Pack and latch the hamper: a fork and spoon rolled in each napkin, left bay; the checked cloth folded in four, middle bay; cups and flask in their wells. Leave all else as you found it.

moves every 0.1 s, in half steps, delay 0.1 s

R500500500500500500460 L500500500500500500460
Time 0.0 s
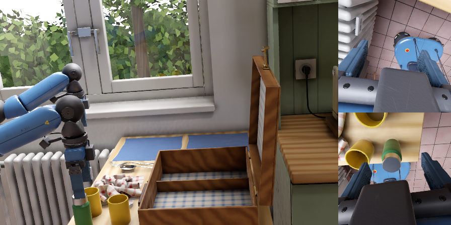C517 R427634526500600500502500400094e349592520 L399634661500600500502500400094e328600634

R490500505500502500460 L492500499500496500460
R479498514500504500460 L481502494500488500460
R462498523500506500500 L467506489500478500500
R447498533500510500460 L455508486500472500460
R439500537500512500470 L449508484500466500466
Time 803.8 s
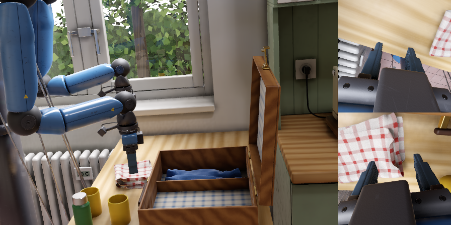C517 R455651592500600500514500401067e387586551 L445635667501600500507500400044e365585663

R498524498506502500500
R498532498506502500500
R498534498504502500500
R500534498504502500500
R500534500504500500500
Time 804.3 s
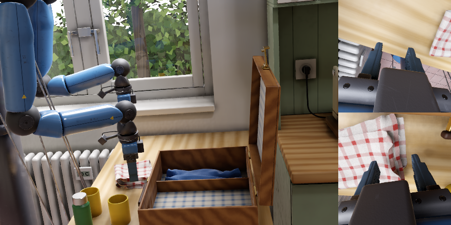C517 R454658591500600504512504401060e386586551 L445635667501600500507500400044e365585663

R500534500
R500526498
R500516498
hold
hold
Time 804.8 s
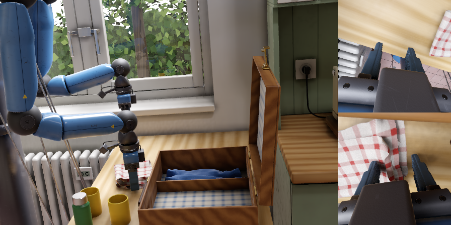C517 R454665591500600506512506401060e386586551 L445635667501600500507500400044e365585663

R500500500
hold
R500500500502500500500
R500500500
R500502500
R500504502
hold
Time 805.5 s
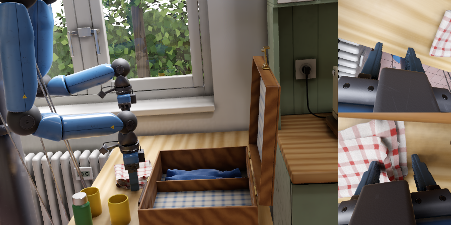C517 R454666591500600507512506401060e386586551 L445635667501600500507500400044e365585663

R500502500
hold
R500502500
R500504500
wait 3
R500502500500500500497
R498502502
R498502504
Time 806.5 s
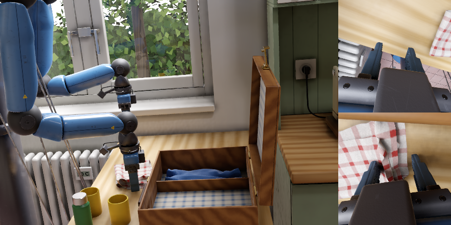C517 R454666591500600506512506401061e387586551 L445635667501600500507500400044e365585663

R498502504
R500502504500500500497
R500502504
R498502504500500500497
R498502504
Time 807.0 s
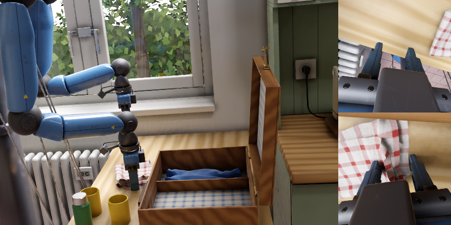C517 R454666592500600507513507401052e387586551 L445635667501600500507500400044e365585663

R498504504500500498497
R498504504
R498504504498500500497
R498502504
R498504504500500500497
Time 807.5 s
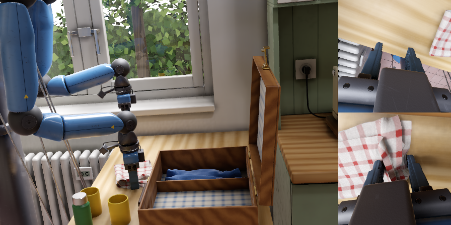C517 R454666593500600506513506401046e387586551 L445635667501600500507500400044e365585663

R500504504
R498504502500500500497
R498504504
R498504504498500500497
hold
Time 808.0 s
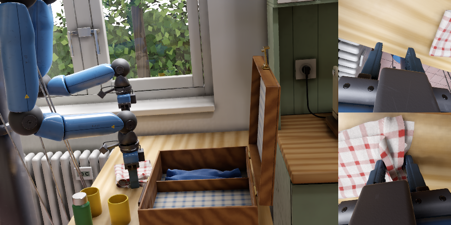C517 R454666595500600507513507401037e387586551 L445635667501600500507500400044e365585663

R498504502498500500497
R498504504
R498504504500500500497
R498504504
R498504502500500500497
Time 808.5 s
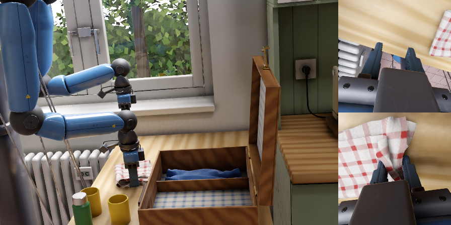C517 R454666596500600507513507401031e388586551 L445635667501600500507500400044e365585663

R498504504
R498504504498500500497
hold
R500504502500500500497
hold
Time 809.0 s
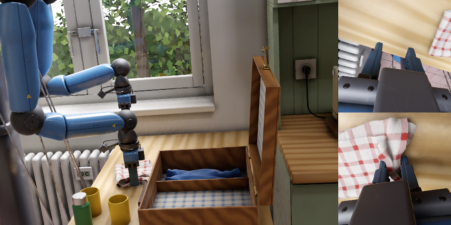C517 R454666596500600506513506401023e389586552 L445635667501600500507500400044e365585663

R500504500500500500497
hold
R500504500500500500497
hold
R498504500498500498497
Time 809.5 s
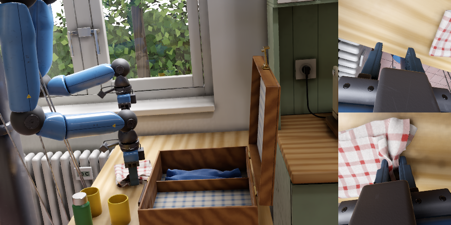C517 R454666597500600507513507401019e389586552 L445635667501600500507500400044e365585663

hold
R500504498500500500497
hold
R500504498498500500497
hold
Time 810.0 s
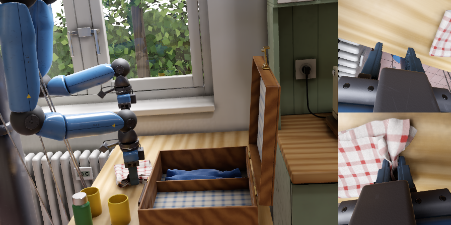C517 R454666597500600507513507401014e389586552 L445635667501600500507500400044e365585663

hold
R500504498500500500500
hold
R500504498500500500493
R498504498500500500493
R498506498498500500494
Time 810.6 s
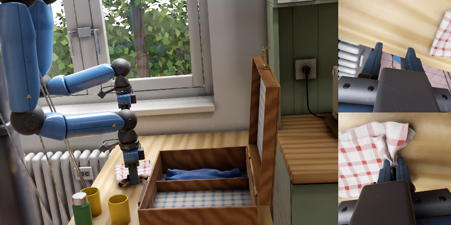C517 R454666597500600507513507401011e389586552 L445635667501600500507500400044e365585663

R500506498498500500494
R500506498500500500494
hold
hold
hold
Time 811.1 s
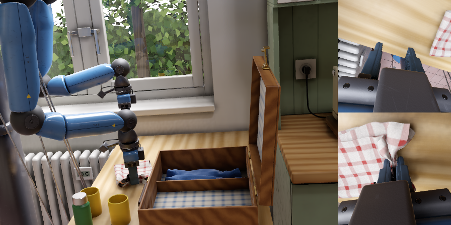C517 R454666597500600507513507401011e389586552 L445635667501600500507500400044e365585663

R500506498498500500500
hold
hold
R498496502
R497488506498498500500
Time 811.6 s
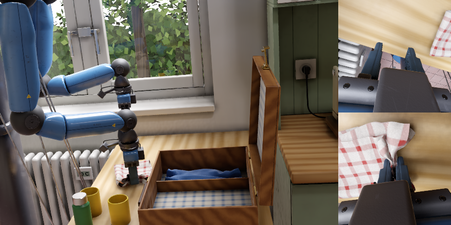C517 R454666597500600507513506401011e389586552 L445635667501600500507500400044e365585663

R497478512496498500500
R497468516498498498500
R500464520500498498500
R498464518500498500500
R497462516500498500500
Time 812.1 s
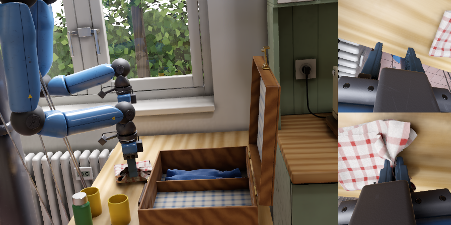C517 R453659600501600505514505401009e389586551 L445635667501600500507500400044e366585663

R499460516500498498500
R501460514500496498500
R501460512
R499460510500496500500
R499460508500496498500
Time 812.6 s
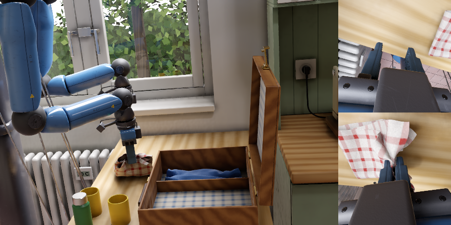C517 R453648604502600505517504402009e390586551 L445635667501600500507500400044e365585663

R500460506500496498500
R500460506500496498500
R500460506502494496500
R500462504502494496500
R500470500500496498500
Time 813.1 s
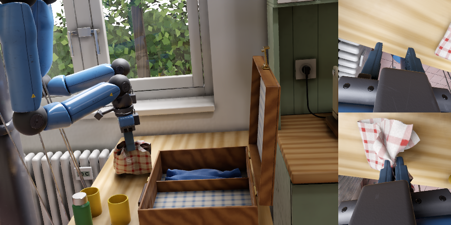C517 R453637606505600505522504402009e390586551 L445635667501600500507500400044e365585663

R500480500500496498500
R500490500
hold
hold
hold
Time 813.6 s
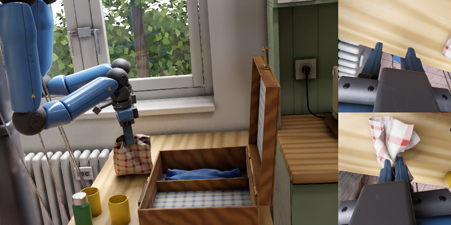C517 R453632606506600506525504403009e390586551 L445635667501600500507500400044e365585663

hold
hold
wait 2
R500488504502498498500
R503476508504496496500
R505462512505494494500
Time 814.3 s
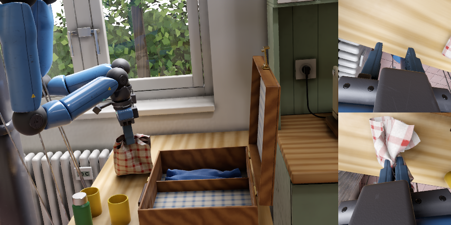C517 R453632607507600506525504403009e390586551 L445635667501600500507500400044e365585663

R507452513507492489500
R509448511507490487500
R511448509507488487500
R515448507507488487500
R516448503507486485500
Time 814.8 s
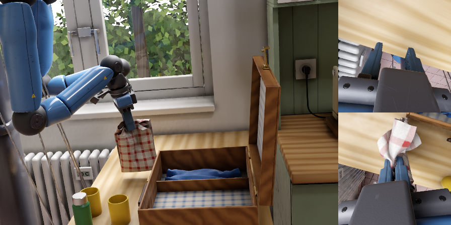C517 R455619610515598513534507406009e390586551 L445635667501600500507500400044e365585663

R516450499507484483500
R516454497506484481500
R518458495506484481500
R521460492504484482500
R521462488502484482500
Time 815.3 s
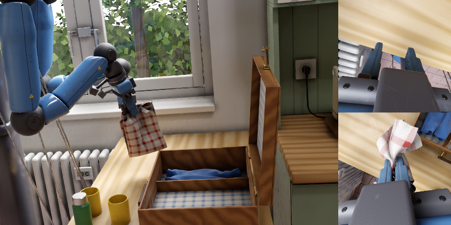C517 R460606609528593523548507413009e389586550 L445635667501600500507500400044e365585663

R523466486502482482500
R527472482499482482500
R528478478495482484500
R530486471491482487500
R529490465487482489500
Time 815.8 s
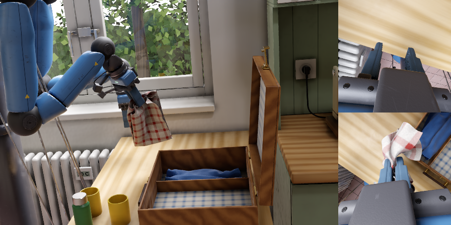C517 R467597605538588528563497422009e387586550 L445635667501600500507500400044e365585663

R529492459485482491500
R528494455483484493500
R528496453484486495500
R528498451484486495500
R528498451484486495500
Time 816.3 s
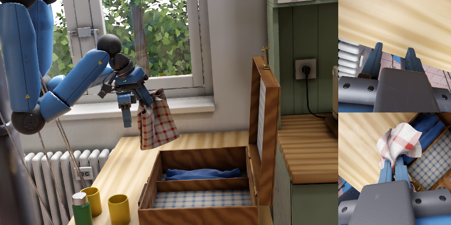C517 R475595594541589523574483435009e389587553 L445635667501600500507500400044e365585663

R528498453482488496500
R528498453484488495500
R528500453484488497500
R528500453486488497500
R528498455486488497500
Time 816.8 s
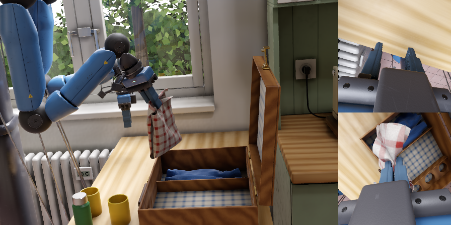C517 R483595581541590514581471449006e394587556 L445635667501600500507500400044e365585663

R528500455486488499500
R528500453486488499500
R526502454488488499500
R528500455488488499500
R530500455488490501500
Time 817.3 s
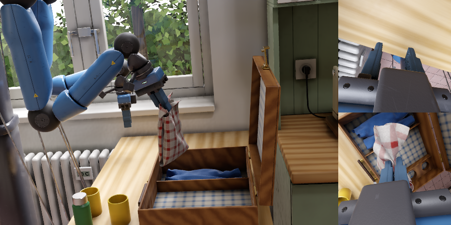C517 R490595568541591508586464463006e400587557 L445635667501600500507500400044e365585663

R530502455488490501500
R533502459488490501500
R537502461488490501500
R539502465490490501500
R540504469490492503500
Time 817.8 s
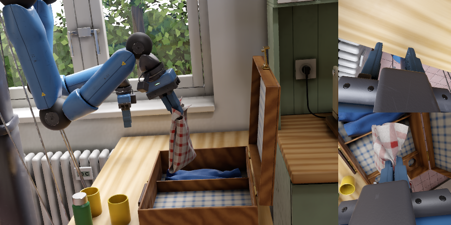C517 R499596556539592502589462476006e409586556 L445635667501600500507500400044e365585663

R542506472490492503500
R544510474492492503500
R544512476492492503500
R544514478494494504500
R545516480494496504500
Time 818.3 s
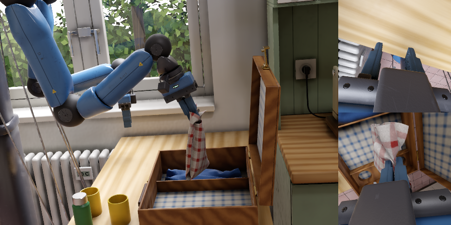C517 R511599548537593498592464486006e421584555 L445635667501600500507500400044e365585663

R545518484496496502500
R543522488498498502500
R542524493500500502500
R540530495500500504500
R538534495
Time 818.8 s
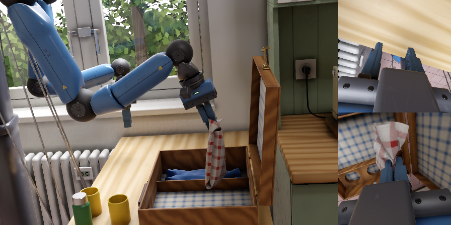C517 R523605544533594497594467489006e431580553 L445635667501600500507500400044e365585663

R534536495500500502500
R530538496
R522530498
R512520499500500500500
R506508500
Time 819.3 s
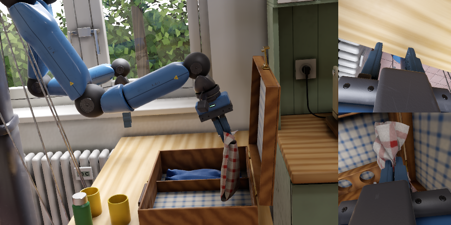C517 R532614543531595497594469489006e437578553 L445635667501600500507500400044e365585663

R502500500
hold
hold
hold
hold
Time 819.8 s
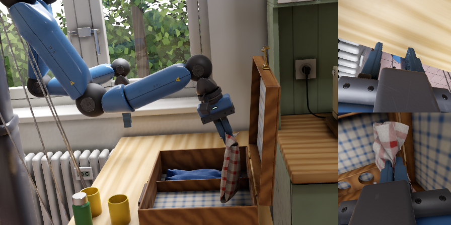C517 R533616543531595497594469489006e437577553 L445635667501600500507500400044e365585663

hold
hold
hold
hold
hold
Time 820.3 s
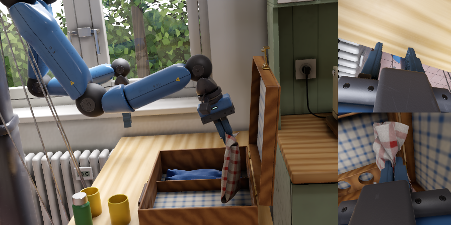C517 R533616543531595497594469489006e437577553 L445635667501600500507500400044e365585663

hold
hold
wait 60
R504502502498494500500
R510504505496488500500
R515508509494484499500
